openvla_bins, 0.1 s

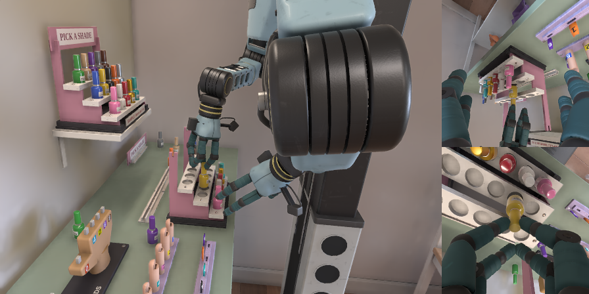R -59 43 832, -21 93 30, 43 36 -82, 8, tips 19 -13 130, 19 12 130, -19 6 128, -19 -6 128. L 62 110 696, -42 50 76, -81 18 -56, 112, tips 19 66 131, 19 -66 131, -19 -66 131, -19 66 131. Base. Camera 511, 6 -93 -37

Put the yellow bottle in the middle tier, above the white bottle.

128 128 128 128 128 128 0 128 128 128 128 129 128 128 128 128 128 128 128 128 128 128 128 128 128 255 128 128 128 128 128 128 128 128 128 128 128 128 128 128 128
